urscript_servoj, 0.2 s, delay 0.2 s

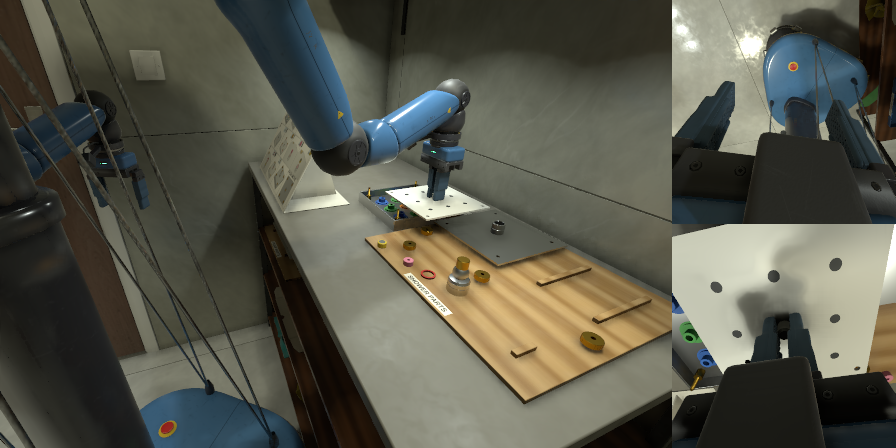R joints 31 24 84 0 -108 17, 501 -473 77, 0 -1 -100, -75 -66 1, 13. L joints 15 -30 135 0 -105 -1, 243 260 46, 0 0 -100, 25 -97 0, 94. Torso joints 743. Base. Camera -293 -485 377, 84 29 -46, 33 -94 1
servoj([0.5457, 0.4136, 1.4645, -0.0070, -1.8767, 0.3004]) # right
rq_move(220) # right
servoj([0.2646, -0.5183, 2.3489, -0.0029, -1.8331, -0.0157]) # left
rq_move(0) # left
set_torso([0.743])
set_base([0.000, 0.000, 0.0000])

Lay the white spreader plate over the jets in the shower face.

servoj([0.3866, 0.4486, 1.4044, -0.0019, -1.8514, 0.4598]) # right
rq_move(255) # right
servoj([0.2638, -0.5198, 2.3502, -0.0026, -1.8324, -0.0148]) # left
set_base([0.000, 0.000, 0.0003])
